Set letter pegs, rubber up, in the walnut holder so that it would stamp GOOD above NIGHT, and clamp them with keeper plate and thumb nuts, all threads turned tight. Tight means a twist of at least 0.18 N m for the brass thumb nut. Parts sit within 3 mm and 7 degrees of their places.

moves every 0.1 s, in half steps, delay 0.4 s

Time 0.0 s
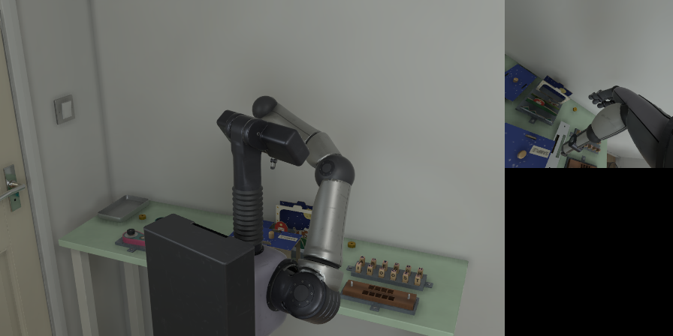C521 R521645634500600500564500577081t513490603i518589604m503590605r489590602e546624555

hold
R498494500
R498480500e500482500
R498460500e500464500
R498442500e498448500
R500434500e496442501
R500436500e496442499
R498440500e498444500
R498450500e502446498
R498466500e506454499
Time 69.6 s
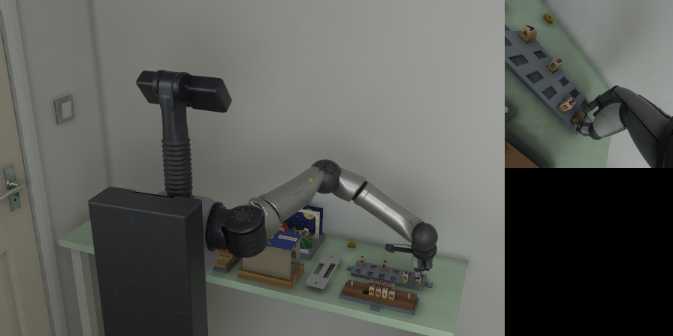C521 R615721602500600500541500591011t512522605i512556606m506536562r492534556e546643600

Rt501508497i501491496m500500498r500500497
R498496500m500500497
R496478499t501511497i502490497
R493456496m500500497r500500498
R470434489m500500497r500500498
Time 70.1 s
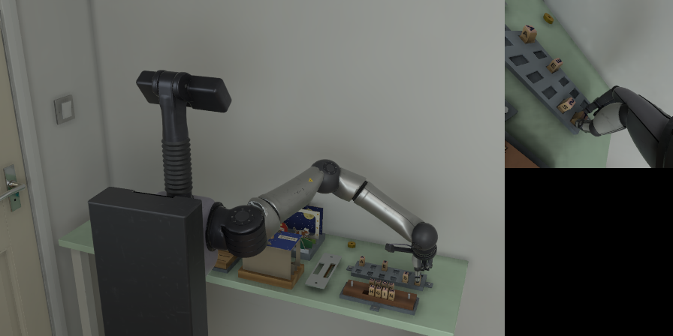C521 R615720602500600500541500591004t512526605i513549607m506536562r492534556e546643600

R441426478
R407440466m500500497r500500498e442442528
R383464457
R368486449
R362496448m500501498r500501498
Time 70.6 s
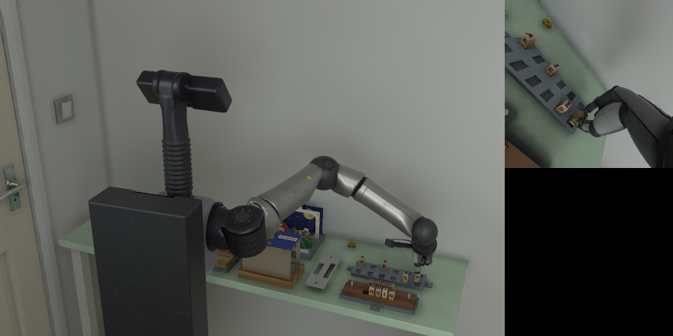C521 R614715601500600500541500591003t513527605i514549606m506536558r492534552e544640601

R368498449
R381498454
R413498468
R447502480
R473514492
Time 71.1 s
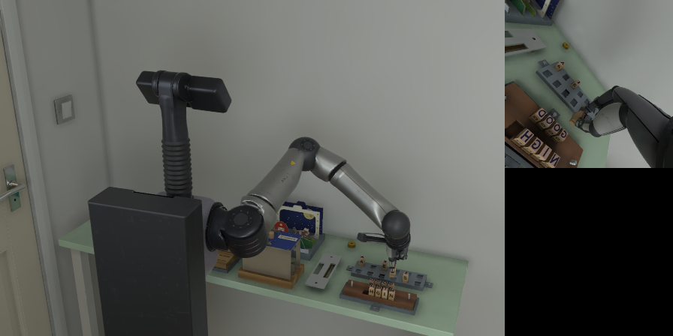C521 R592708593501600500541500591003t512527605i514549606m506537555r492534549e531628606

R489528495
R494538499
R498540500
R498530502
R498516500
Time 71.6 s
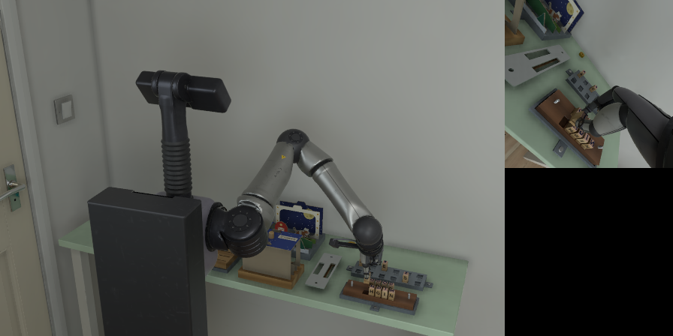C521 R575708586501600500541500591003t512527605i514549606m506537554r492535548e525624608

hold
hold
Rt503510498
hold
R500500502500502498500
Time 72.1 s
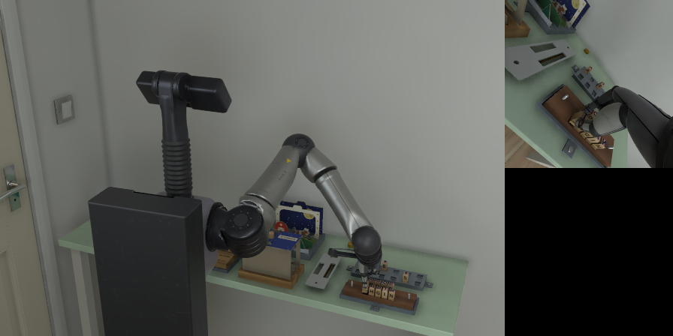C521 R575715586500600500541500591003t512527605i514549606m506537554r492535548e529628608

R500500502502506498500
R500502502502506498500
R500504500
R500508500
R498514500t500510497
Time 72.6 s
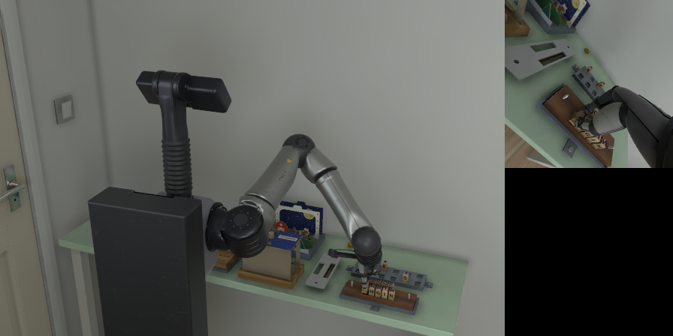C521 R575715586500600500541500591003t514527605i514549606m506537554r492535548e529628608

R498514500
hold
hold
R498500502
R498500502500502500500
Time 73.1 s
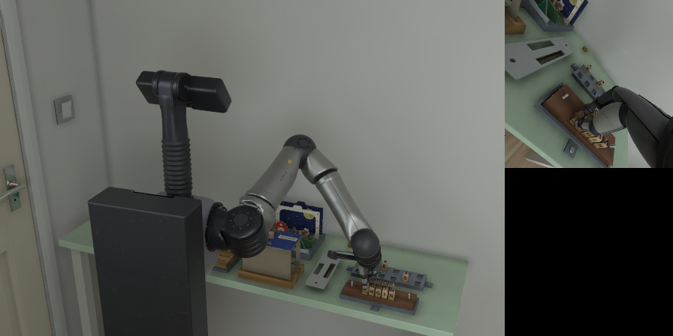C521 R575717586501600501543499590003t514527605i514549606m506537554r492535548e530628608

hold
hold
Rt501507498i500492498
Rt500502499i500497499
Rt500499500i500501500
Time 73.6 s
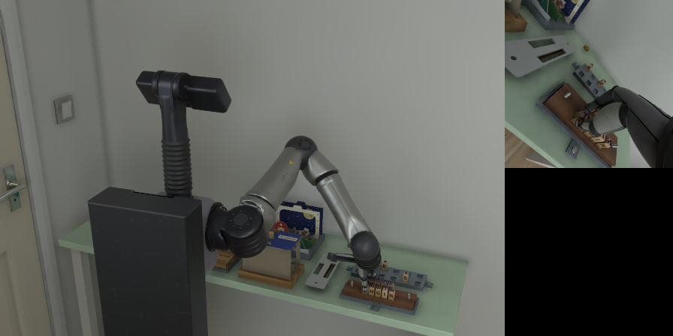C521 R575718586501600501543499590003t513528605i514549606m506537554r492535548e530629608

Rt500498500i500502500
Rt500497500i500503500
Rt500496500i500504500
Rt500496499i499506499m500500503r500499503
Rt500499499i499504499m500500504r500499505
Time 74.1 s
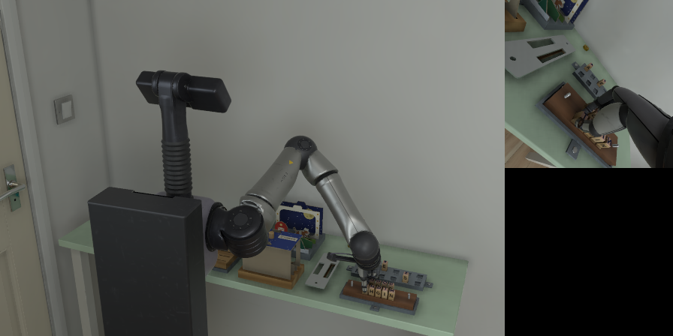C521 R575718587501600501544499590005t513526605i514550606m506537554r492535548e530629608

Ri499502499
Rt500501500m500498504r500500504
R498496500m500499504
R498482500i500499500r500500502
R498468500
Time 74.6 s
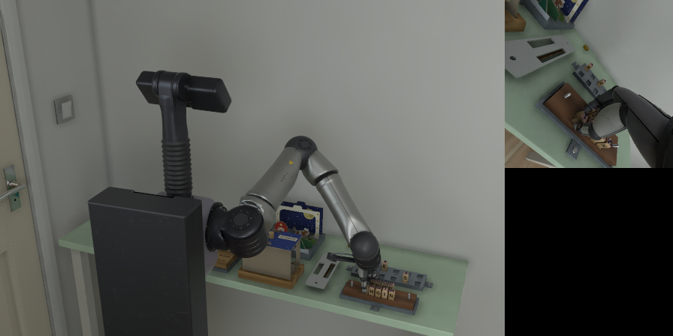C521 R575718587501600501544499590012t513522604i513556606m506537556r492534551e530629608

R498458500m499501502
R498458500
R498470500m500500501
hold
hold
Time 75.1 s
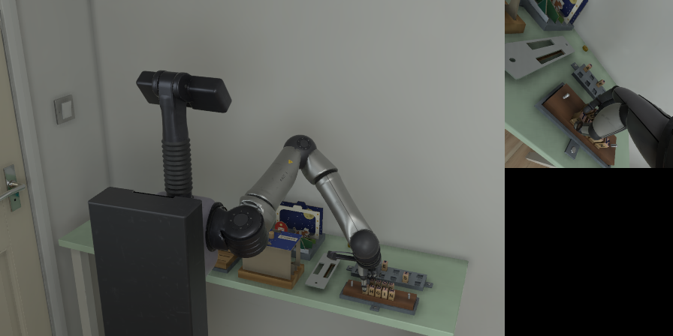C521 R575716587501600501544499590011t513523604i513556605m506536561r492534555e529628608

hold
hold
Rt500499500i500502500
Rt500492502i500510502m499500508r500499505
Rt500480502i501520502m498511528r499500521
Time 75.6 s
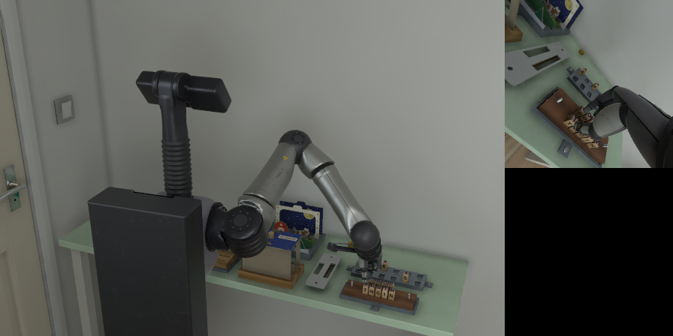C521 R575711586501600501544499590010t513523604i513555605m506536562r492534555e526625608

Rt500472499i503527499m497535540r498522542
Rt500475497i503522497m498547533r497546542
Ri504514497m500538515r499554524
Rm501524502r500532506
Rr500516498
Rm500506499r500507498
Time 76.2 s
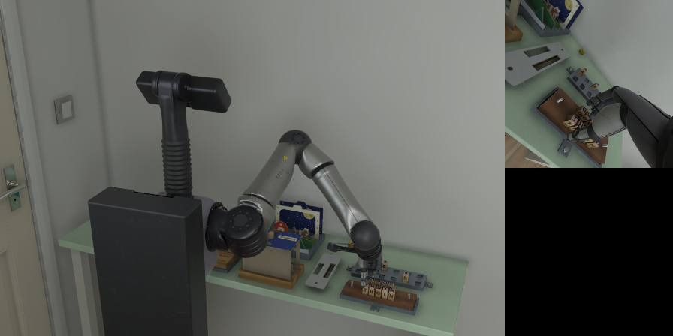C521 R575711586501600501544499590054t513501606i514579607m503556599r491542589e526625608

R498494502500498500500t500506501i500496501m500496500r500499499
R494482507500490500500m500495500e491498504
R486470517500476500500i500495501m500495500e485494505
R468472540502442502500t500505501m500501500r500498500e484496509
R450482565501408506500t500508501i500495501m500499500
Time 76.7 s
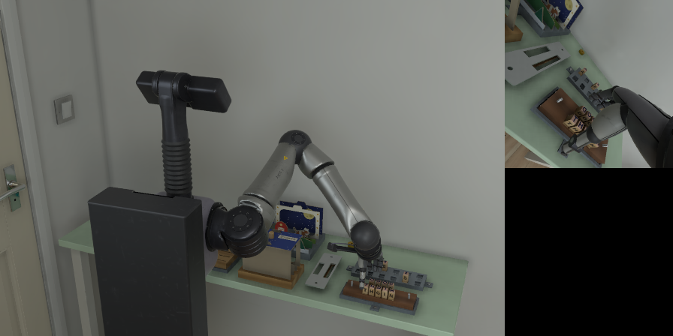C521 R575711586501600501544499590081t513490603i518589604m503589605r490588602e526625608

R436492584500382508500t500499500i500499500
R430498593498370510500m500498500
R427502596496364509500
R425512596496364509500
R428538592494368507500
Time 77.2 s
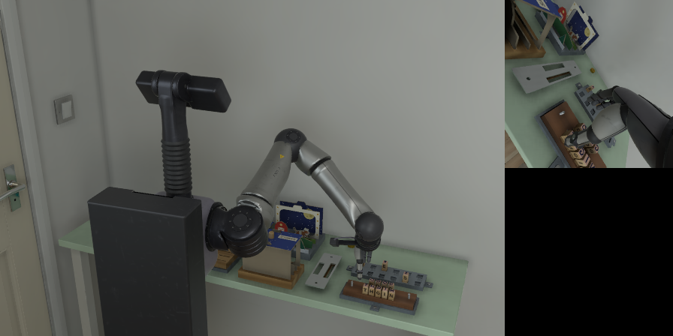C521 R571707592499600501519499598072t513499605i517582606m503585605r490583602e524624609

R434560583494380507500
R449566562497412505500
R469556538497446503500
R484534515500476500500
hold
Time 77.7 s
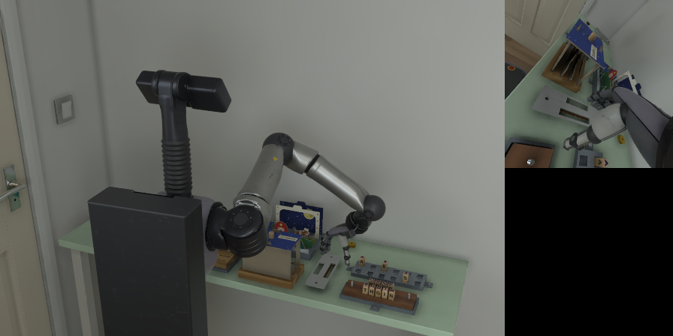C521 R555710613495600493425501567074t513496605i517582606m503583605r490583602e516629615

hold
hold
R498500500
R498508500
R498518500
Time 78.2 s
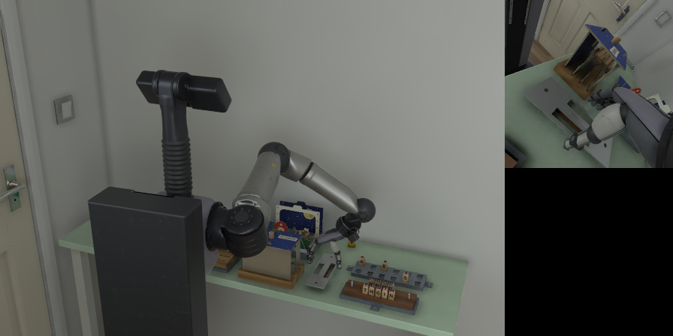C521 R550719619496599490408500539074t513496605i517582606m503583605r490583602e513637620

R498526502
R500526500
R498518500
R498508500
hold
hold
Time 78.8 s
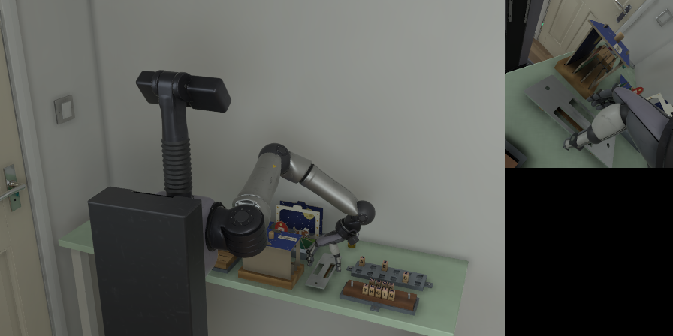C521 R550722619496599490408500539074t513496605i517582606m503583605r490583602e514639620

Rt500503500i500497500m500496500r500496500
Rt500504500i500496500m500495500
Rt500504500i500496500m500495500r500496500
Rt500504500i500496500m500495500r500496500
Rt500504500i500496500m500495500r500495500
Rt500504500i500496500m500495500r500495500
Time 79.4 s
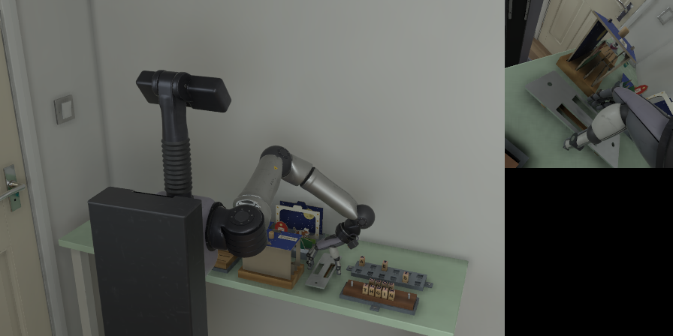C521 R551724619496599490408500539073t513496605i517581606m504582605r490582602e514640621

Rt500504500i500496500m500495500r500495500
Rt500504500i500496500m500495500r500495500
Rt500501500i500496500m499500500r500495500
Rt500499500i500501500m500501500r500495500
Rt500506500i500499500m500498500r499500500
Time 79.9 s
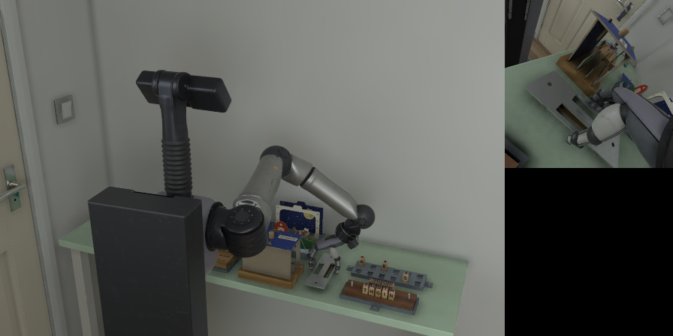C521 R551724619496599490408500539059t513503605i517575606m504574605r490575602e514640621

Rt500514500i500495500m500496500r500498500
R498496500t501519499i500491500m500494499
R498480500
R498458500t500517498i500490499m500493498r500497500
R498434500m500494499
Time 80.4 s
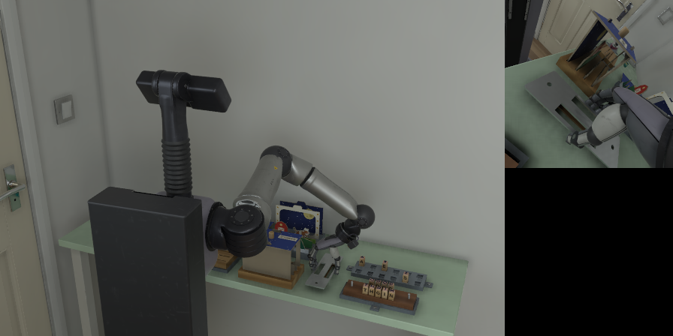C521 R551724619496599490408500539057t513503605i517572606m503572606r489570602e514640621

R501422496500504500500
R514436483500522500500t500518499e510448476
R533460464500548500500e536458469
R559482440500582500500e562468461
R582494420500608500500
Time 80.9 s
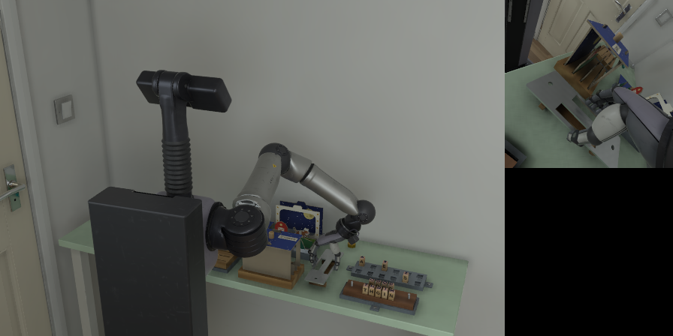C521 R551719619496599491408500540053t513505604i517571605m503571605r489570602e513637620

R593498406500626500500
R599498400500634500500
R599498398500636500500
R597498401500634500500
R586498413500618500500
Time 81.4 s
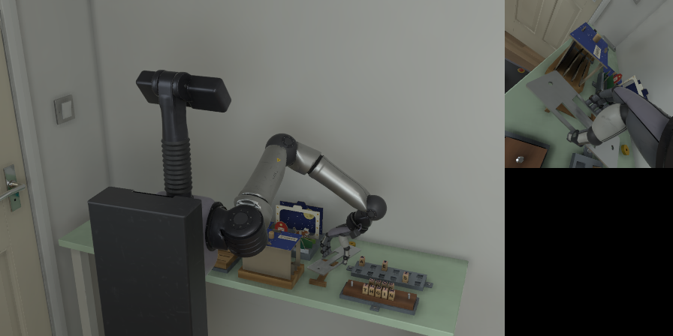C521 R559711612493599493429500571053t513505605i517571605m503571605r489570602e520629614

R568500429498594500500
R543506456498560500500t499518499r501497499
R521514478
R506514493500512498500
hold
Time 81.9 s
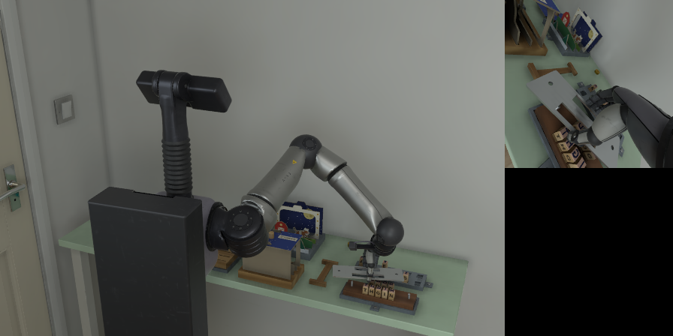C521 R579711592489599502515500599053t513505605i517571605m503571605r489570602e534627604

R498502500
hold
hold
R500502502500496502500
R499508504500492502500
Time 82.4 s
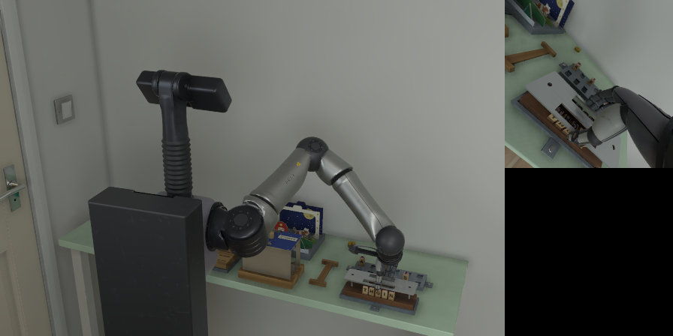C521 R585714586490599504541500591053t513505605i517571605m503571605r490570602e537628601

R499508504500492502500
R500504502
hold
hold
R498500500
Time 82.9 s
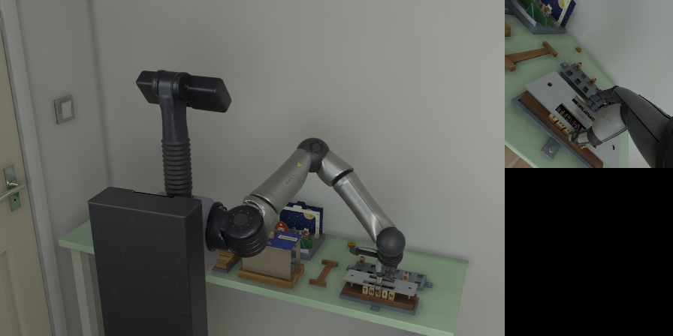C521 R585714586490599504540500592053t513505605i517571605m503571605r490570602e537628601

R498504500502500502500
R498508500
R498510500
hold
hold
hold
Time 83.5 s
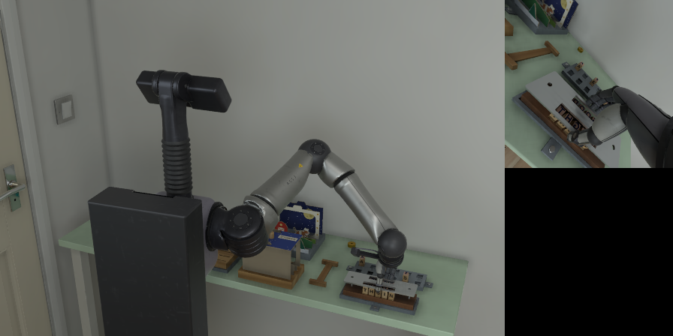C521 R585716587489599504538501593053t513505605i517571605m503571605r490570602e538629601

hold
R498502502
R500506502
R498512502
R498516500
R498518500
R498518500
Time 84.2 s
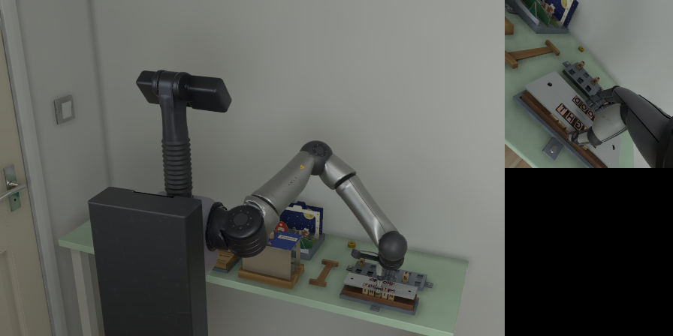C521 R585717587488599504538500593053t513505605i517571605m503571605r490570602e539630601

R498512500
R498506500
hold
hold
Rt500514499i500494500m501496500r499498500
